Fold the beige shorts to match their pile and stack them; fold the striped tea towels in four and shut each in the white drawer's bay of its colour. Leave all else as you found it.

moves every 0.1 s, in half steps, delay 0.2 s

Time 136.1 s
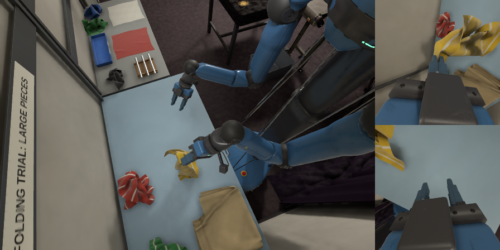C566 R477713371463582456419496559047e576683393 L490667287429565474562576522004e592680295

L507446517495500516500
L509448516494500515500
L508450514496500514500
L507452512496500514500
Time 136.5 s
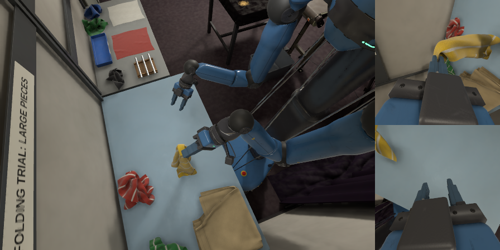C566 R477713371463582456419496559047e576683393 L491656291422557472553582519004e591680296

L507456512495500512500
L507460512496500509500
L506466511498500508500
L504472507498500508500
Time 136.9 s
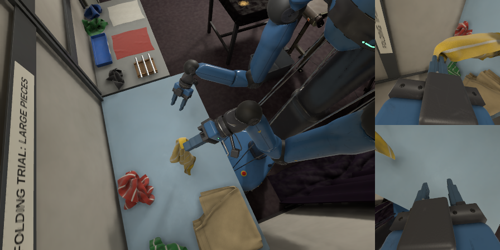C566 R477713371463582456419496559047e576683393 L493645294418548470545588516004e589680298

L503476505498500508500
L503480505498500505500
L502486504497500504500
L501492502499500503500
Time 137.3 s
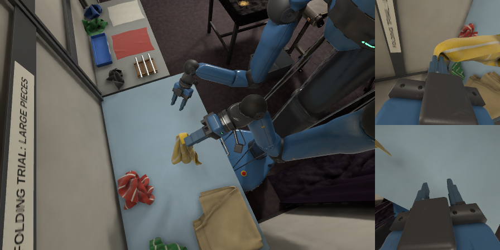C566 R477713371463582456419496559047e576683393 L494639295415542469540591514004e588679300

L503496501
hold
hold
hold
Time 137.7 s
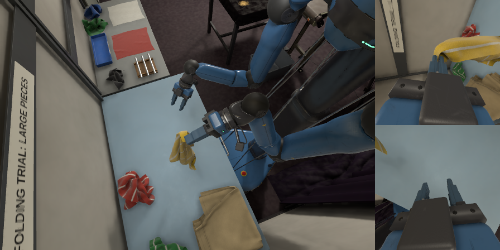C566 R477713371463582456419496559047e576683393 L494637296414541469538591514004e587679300

hold
hold
hold
hold
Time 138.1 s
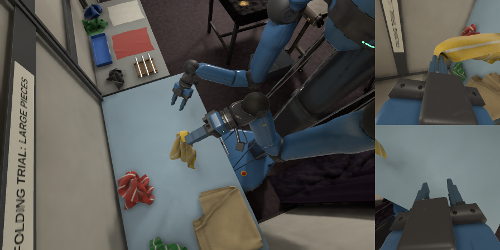C566 R477713371463582456419496559047e576683393 L494637296414541469538591514004e587679300

hold
hold
hold
hold
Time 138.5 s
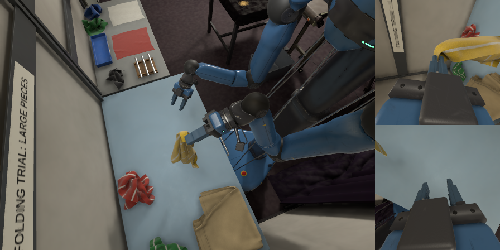C566 R477713371463582456419496559047e576683393 L494637296414541469538591514004e587679300

hold
hold
hold
hold
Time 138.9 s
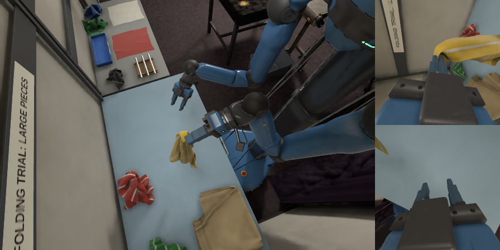C566 R477713371463582456419496559047e576683393 L494637296414541469538591514004e587679300

hold
hold
hold
hold
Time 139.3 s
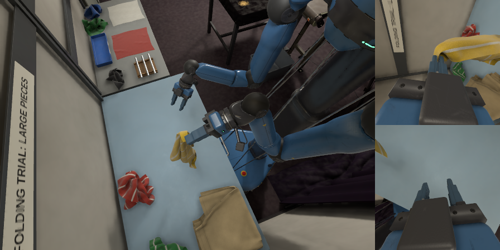C566 R477713371463582456419496559047e576683393 L494637296414541469538591514004e587679300

hold
hold
hold
hold
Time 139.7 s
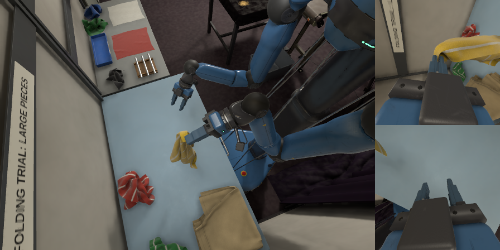C566 R477713371463582456419496559047e576683393 L494637296414541469538591514004e587679300

hold
hold
R501498497498500501500 L497498499
R501496490 L496498500500498500500
R500492484497504504500 L493500499500496500500
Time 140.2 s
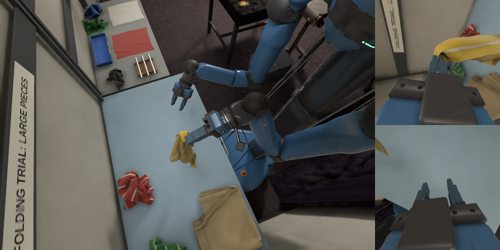C566 R477713371463582456419496559047e576683393 L494637296414541469538591514004e587679300

R501490477494506506500 L490500499498494501500
R503488467490506507500 L486498499498492501500
R500484459490506510500 L483498498500490500500
R502482453490506510500 L478498498500488500500
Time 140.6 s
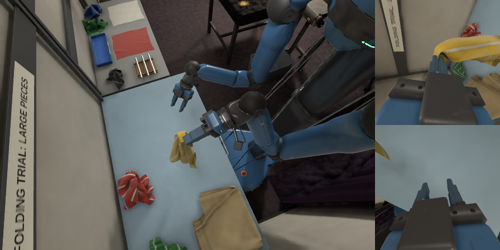C566 R477712368460580454421496561047e578682393 L493637296415541466538591515004e586678301

R502480449488508511500 L476500497500486500500
R502478444487510514500 L475498495501486502500
R502478440485510515503 L473498496501486502500
R502476437484510513500 L473498496500484500500
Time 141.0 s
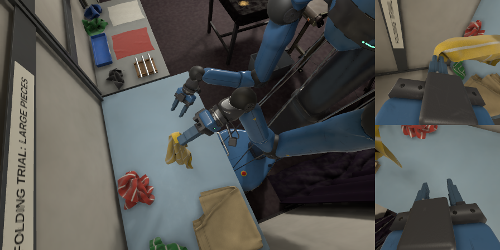C566 R477708358452572451425495566047e583682394 L488636295419541458537591518004e581676303

R502476437484510513500 L473498496500484500500
R501476438485510515500 L473500496500484500500
R502478440485510515500 L471500497500484500500
R502478440484510513500 L473498496500486500500
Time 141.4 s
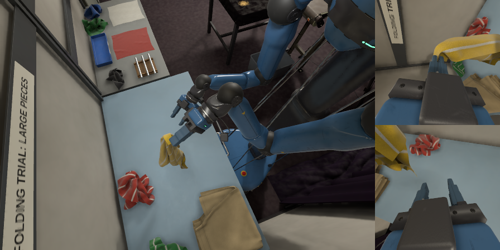C566 R478703344441561447431495572050e588681397 L482636294424541449534591522004e574674306

R503478442484510513500 L475498495500486500500
R503478446486508512500 L475498495501486502500
R502480449488508511500 L478498496501488502500
R500482454490508510500 L481500499500490500500
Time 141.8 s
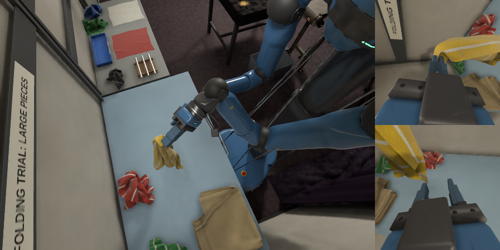C566 R478698331431549447438497578050e588681401 L476636293431541441531591526004e568670308

R501486461491506509500 L483498498500490500500
R502488470492504507500 L486498499500492500500
R503490476494504506500 L488498499500494500500
R502492483496502505500 L493500499500496500500
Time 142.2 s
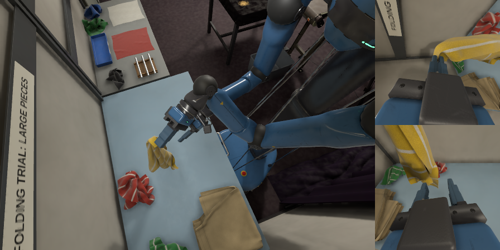C566 R478694320424539447442499582050e585682401 L471636292436541435528591529004e563667310

R501496488
R500498496498500501500 L500498500
hold
L500500500500498500500
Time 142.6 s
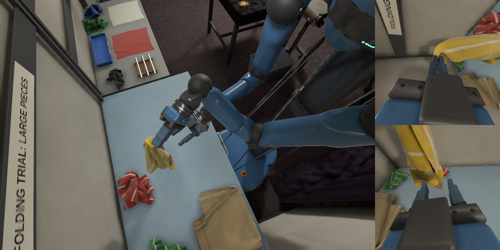C566 R479693316422535447444500583050e583682401 L469636292438541433528591530004e561665311

hold
hold
hold
hold
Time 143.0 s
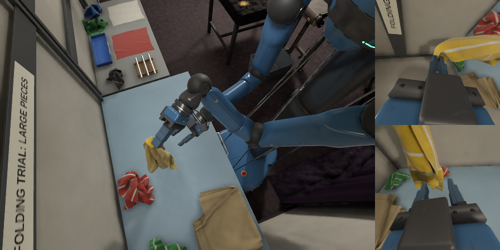C566 R479693316422534447444500583050e583682401 L469636292439541432528591530004e561665311

hold
hold
hold
hold
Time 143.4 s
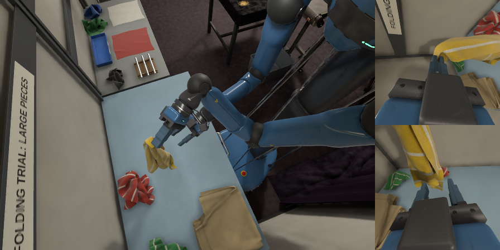C566 R479693316422534447444500583050e583682401 L469636292439541432528591530004e561665311

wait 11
R497500499500502500495
R494500497499506503489
R490500494497510504500
R485502492497512504484
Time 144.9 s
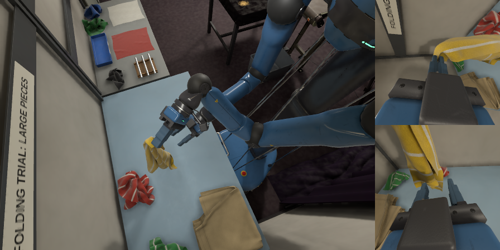C566 R478693316421534448445500583050e583682401 L469636292439541432528591530004e561665311

R479504491498514505500
R477504487497514506496
R475504488497514506500
R474504489498514505500
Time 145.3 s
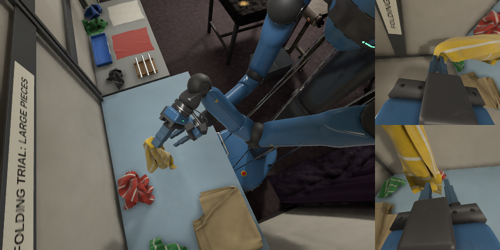C566 R474694314415529456454500589030e579682397 L469636292439541432528591530004e561665311

R473506487497510504500
R471506488499506503500
R469506489
R468508488500502500500
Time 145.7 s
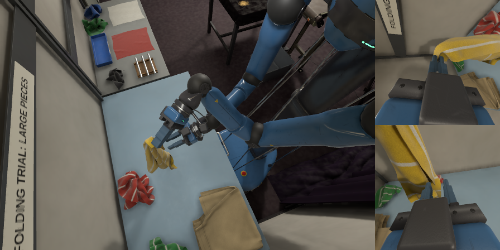C566 R468695311411526462461500592030e575683393 L469636292439541432528591530004e561665311

R470508487
R473508487500498500500
R476506490
R480504493
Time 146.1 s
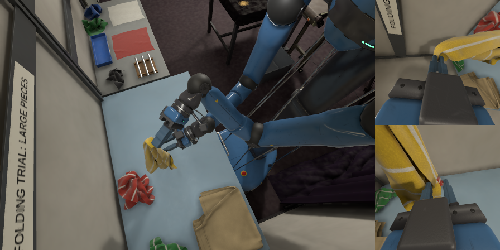C566 R461697308410525464462500593030e570682388 L469636292439541432528591530004e561665311

R486504496
R492502498
hold
hold
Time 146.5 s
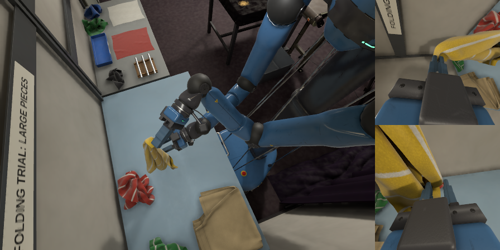C566 R457698307411525463461500592030e567682385 L469636292439541432528591530004e561665311

R502500499
hold
hold
hold
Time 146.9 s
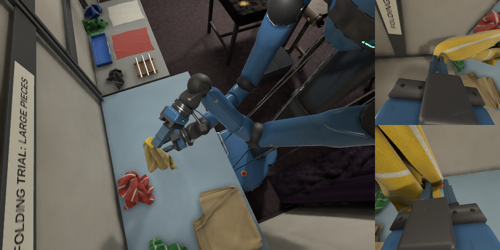C566 R457698307411526463461500592030e566682385 L469636292439541432528591530004e561665311

hold
hold
hold
hold
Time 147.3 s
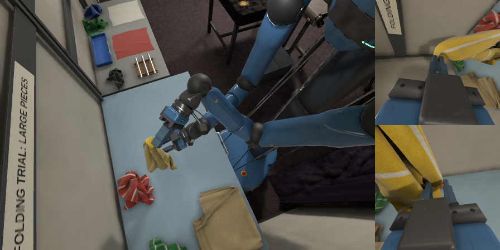C566 R457698307411526463461500592030e566682385 L469636292439541432528591530004e561665311

hold
hold
hold
hold
hold
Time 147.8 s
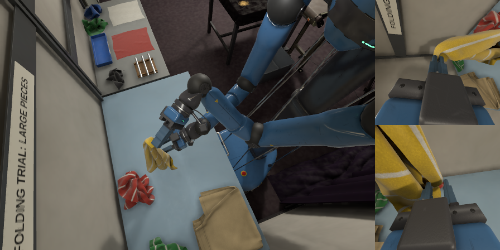C566 R457698307411526463461500592030e566682385 L469636292439541432528591530004e561665311

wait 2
R508496502
R517494507
R524494510
R529490512
R532490512
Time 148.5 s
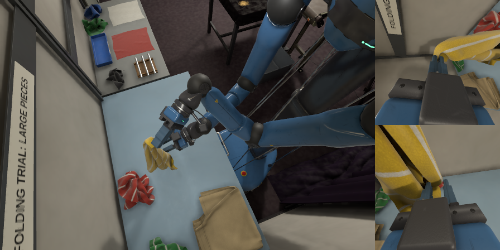C566 R459698307411526463461500592030e568682386 L469636292439541432528591530004e561665311

R529492512499500498500
R524494510
R517494507
R509496504
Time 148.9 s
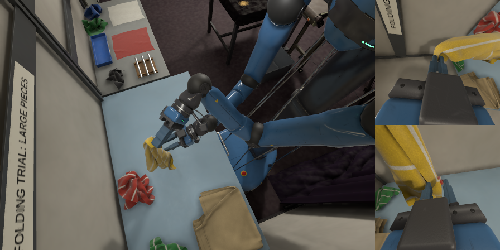C566 R465696310411526463461500592030e572682391 L469636292439541432528591530004e561665311

R503498501
hold
hold
hold
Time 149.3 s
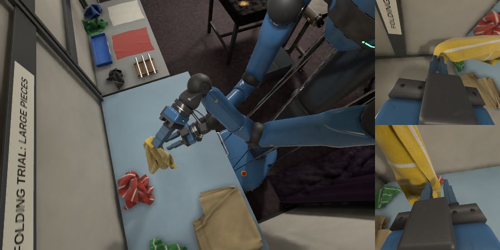C566 R468695311411526463461501592030e574683392 L469636292439541432528591530004e561665311

hold
hold
hold
hold
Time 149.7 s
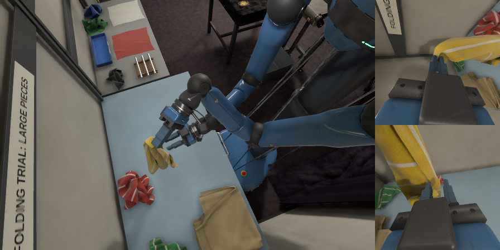C566 R468695311411526463461500592030e574683392 L469636292439541432528591530004e561665311

hold
hold
hold
hold
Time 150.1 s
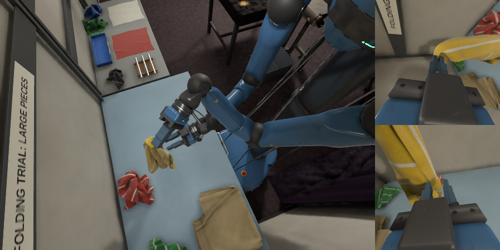C566 R468695311411526463461500592030e574683392 L469636292439541432528591530004e561665311

hold
hold
hold
hold
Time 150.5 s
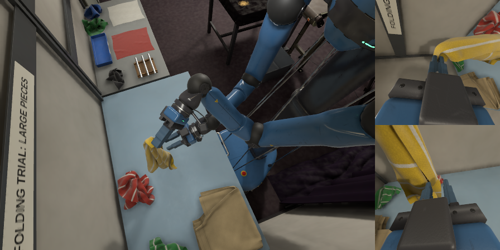C566 R468695311411526463461500592030e574683392 L469636292439541432528591530004e561665311

hold
hold
hold
hold
hold
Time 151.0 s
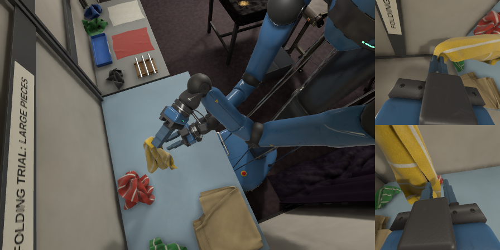C566 R468695311411526463461500592030e574683392 L469636292439541432528591530004e561665311

hold
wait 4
R502500499501500502500
R502500499502502504500
R502502499506506506500
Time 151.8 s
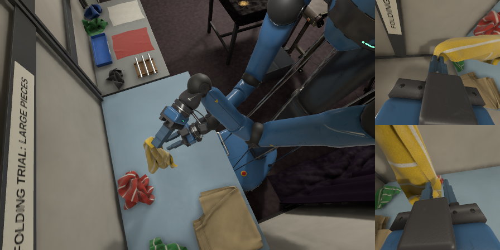C566 R468695311411526463461500592030e574683392 L469636292439541432528591530004e561665311

R503504496507510510500
R502504495506510511500
R502504495506510511500
R502504495506512511500
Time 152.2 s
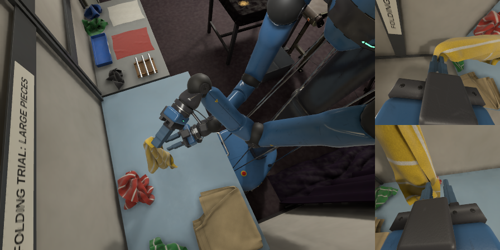C566 R468696311408523467466495594030e573683391 L469636292439541432528591530004e561665311

R501504493506512511500
R501504493505508509500
R498504492506506506500
R492504493505504504500
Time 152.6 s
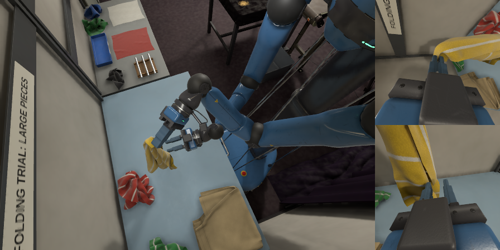C566 R468697309404517476474489596030e571682388 L469636292439541432528591530004e561665311

R482504492
R472504495
R466504496
R468504495
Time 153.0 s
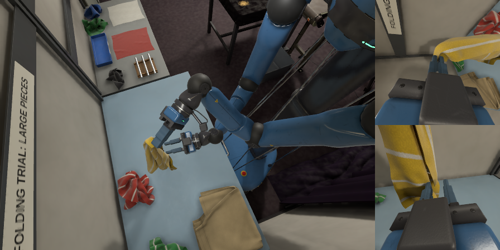C566 R465698307403514479478485596030e568682384 L469636292439541432528591530004e561665311

R472502495
R480500497
R488500499
R496500500
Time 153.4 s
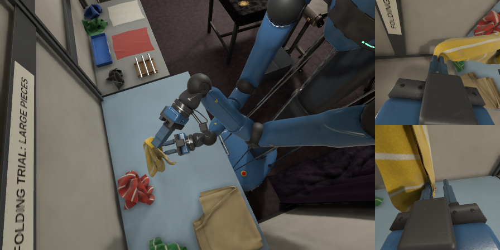C566 R459698306403514479477485596030e565681381 L469636292439541432528591530004e561665311

hold
hold
hold
hold
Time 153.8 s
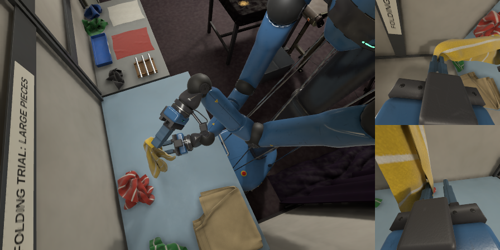C566 R457699306403514479477485596030e564681380 L469636292439541432528591530004e561665311

hold
hold
hold
R500500500497500499470
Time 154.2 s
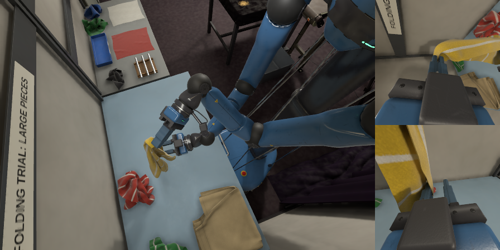C566 R457699306403514479477485596030e564681380 L469636292439541432528591530004e561665311

hold
R500500500500500500500
hold
hold
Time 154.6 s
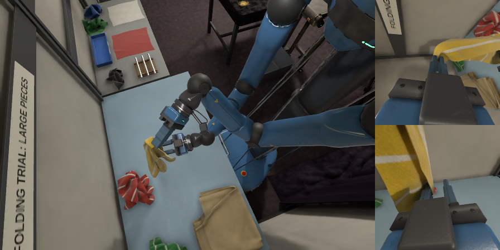C566 R457699306403514479477486596026e564681380 L469636292439541432528591530004e561665311

hold
hold
hold
hold
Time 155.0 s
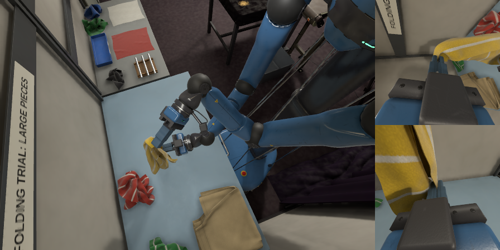C566 R457699306403514479477486596005e564681380 L469636292439541432528591530004e561665311

hold
hold
hold
hold
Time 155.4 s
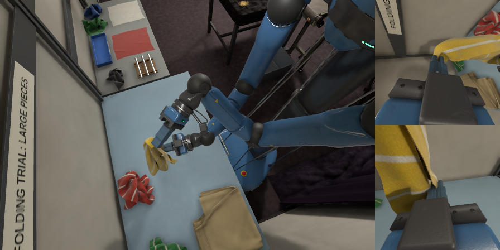C566 R457699306403514479477486596005e564681380 L469636292439541432528591530004e561665311

hold
hold
hold
hold
